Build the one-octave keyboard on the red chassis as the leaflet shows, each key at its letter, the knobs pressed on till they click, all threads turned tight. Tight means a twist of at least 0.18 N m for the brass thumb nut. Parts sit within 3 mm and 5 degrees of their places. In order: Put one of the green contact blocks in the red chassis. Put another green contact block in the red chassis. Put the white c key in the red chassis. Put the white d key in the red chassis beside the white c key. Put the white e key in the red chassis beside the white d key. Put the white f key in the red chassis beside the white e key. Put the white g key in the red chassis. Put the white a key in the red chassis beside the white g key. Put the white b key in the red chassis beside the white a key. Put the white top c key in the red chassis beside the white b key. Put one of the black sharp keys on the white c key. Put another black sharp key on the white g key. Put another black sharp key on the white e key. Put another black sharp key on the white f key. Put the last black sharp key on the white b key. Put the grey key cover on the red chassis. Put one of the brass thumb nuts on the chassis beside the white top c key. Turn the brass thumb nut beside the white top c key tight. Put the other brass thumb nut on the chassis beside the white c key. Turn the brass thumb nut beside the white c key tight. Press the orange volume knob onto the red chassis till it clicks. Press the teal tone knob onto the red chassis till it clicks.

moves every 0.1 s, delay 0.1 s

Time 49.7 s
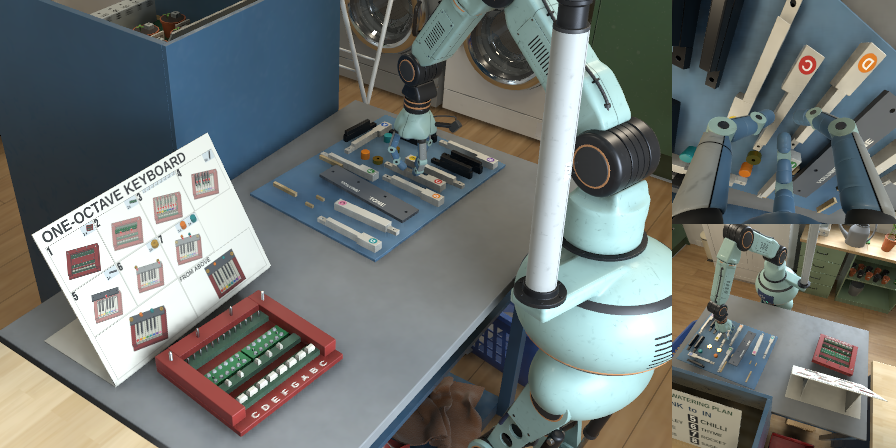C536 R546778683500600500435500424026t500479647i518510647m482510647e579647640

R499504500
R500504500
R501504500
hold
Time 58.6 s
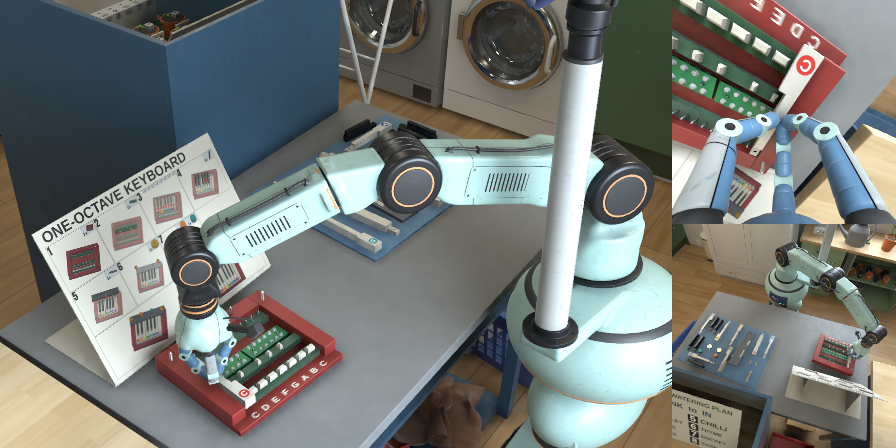C536 R450775511505600502433505426002t500485646i506502646m495502646e527688537

hold
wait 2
Rt500510495i487493491m513493491
Rt500505498i495498496m504498496
Rt500499500i505504500m494504500
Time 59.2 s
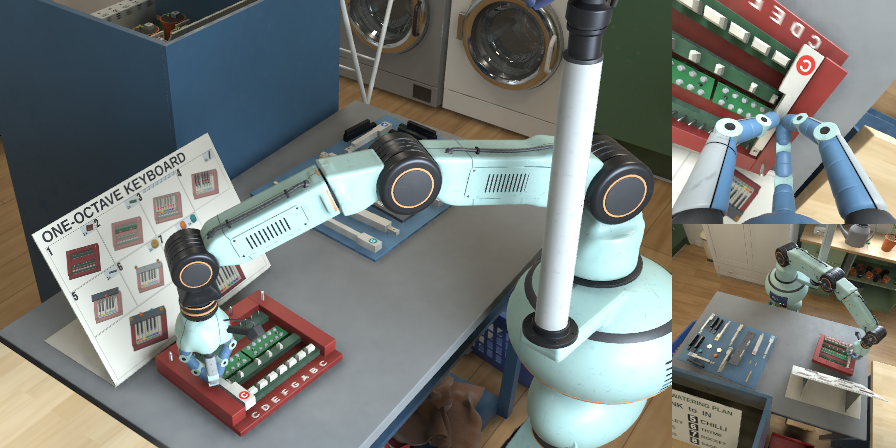C536 R450775511505600502433505426002t500485646i506502646m494502645e527688537

Rt500498501i509506501m491506501
Rt500497501
hold
hold
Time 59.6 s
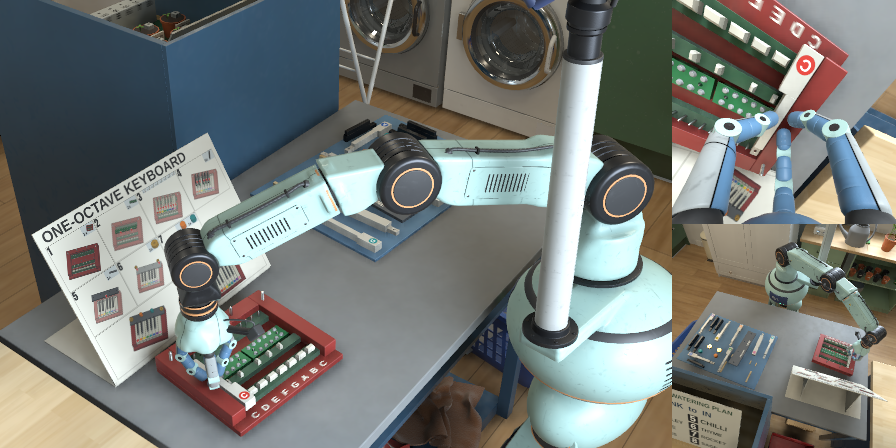C536 R450775511504600502433505426016t500483647i514508647m486508646e527688537

Ri501501500
R500499500
R500496500
R500491501
R501486501
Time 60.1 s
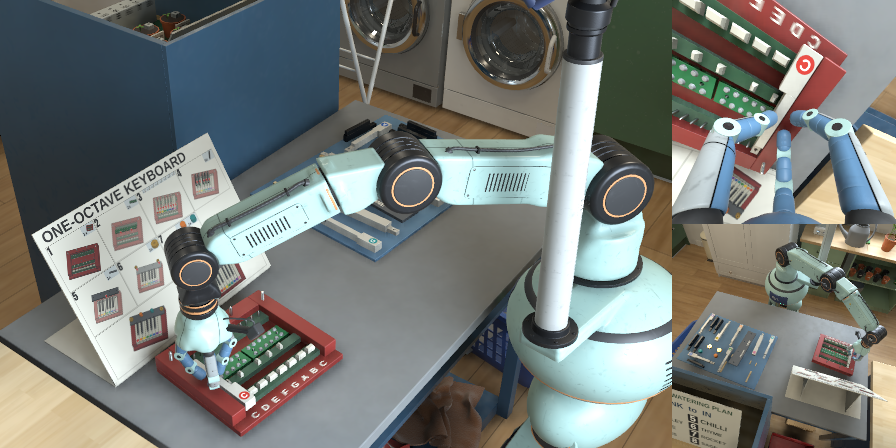C536 R450773512504600502433505426018t500483647i515508647m486508647e527687537

R504486507t500496500i503502500m496502500
R511491517
R518496531i503502500m497502500
R525498543
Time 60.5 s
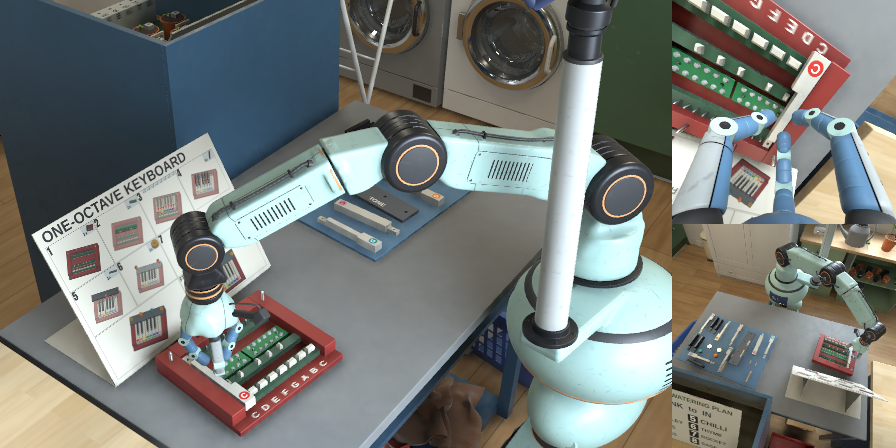C536 R454769519504600502433504426025t500479647i517510647m482510646e529674541

R530499550
R532500553500499500500
R532500554
R532500554500500500500
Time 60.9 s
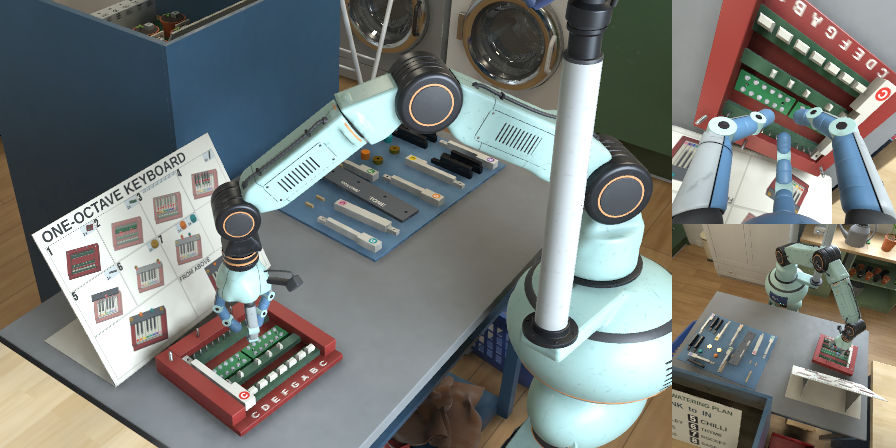C536 R467769541503600502434503425026t500479647i518511647m482510647e536656554

R532500553
R532500552500500500500
R532500553
R531500553
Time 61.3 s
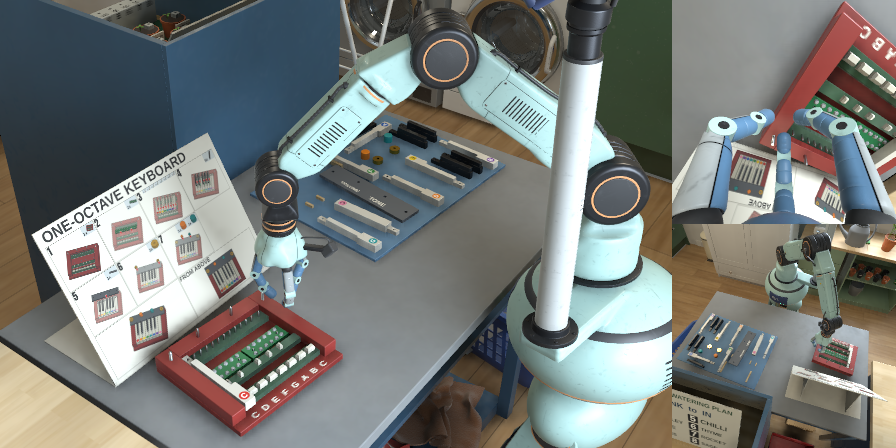C536 R481769564502600501433502425026t500479647i518511647m482510647e543646566

R531501554
R532501554500499500500
R532500553
R532499553
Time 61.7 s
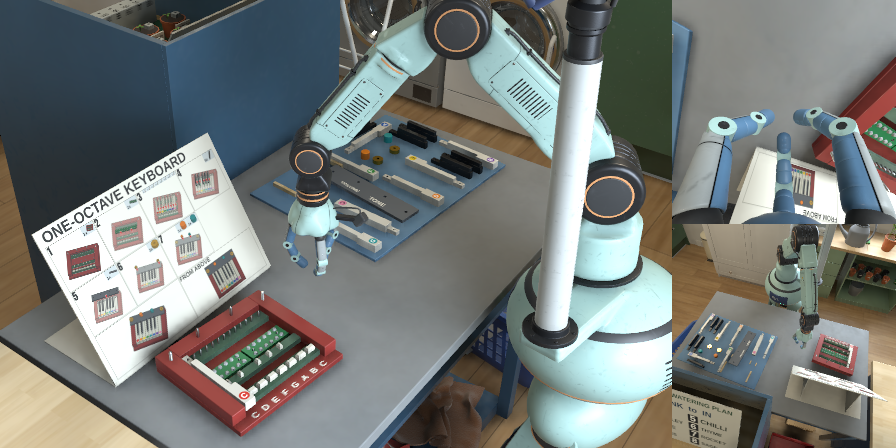C536 R495769587502600500434501425026t500479647i518511647m482510647e550640579

R532500554
R531500553
R532500553
R531500552
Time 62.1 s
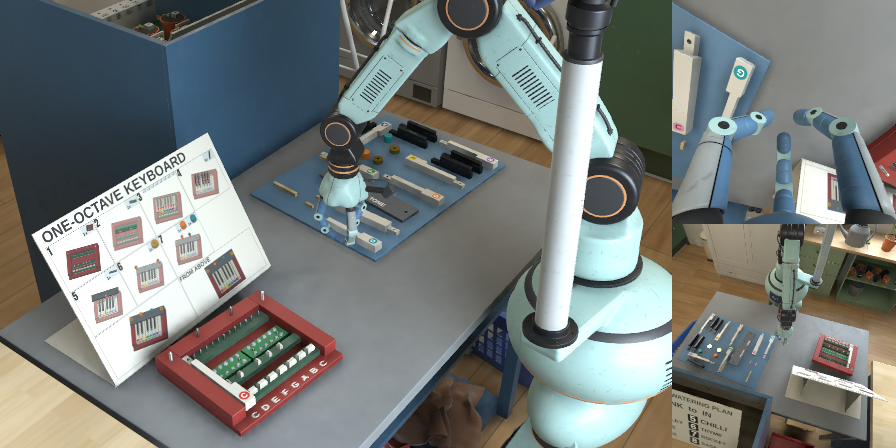C536 R509769611502600500434501425026t500479647i518511647m482510647e558637590

R531500553500500500500
R531500553
R531500553
R531500553501500500500
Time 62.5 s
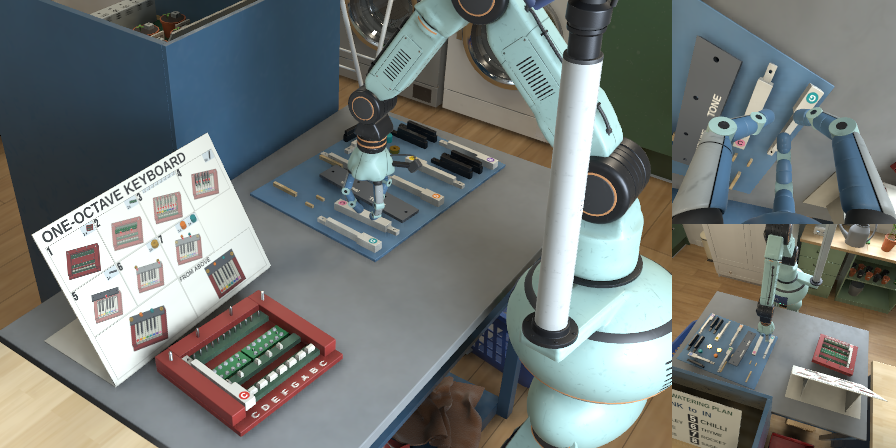C536 R523769634501600499434500425026t500479647i518511647m482510647e565637602

R531500554
R532500553501499500500
R530501551
R529504549
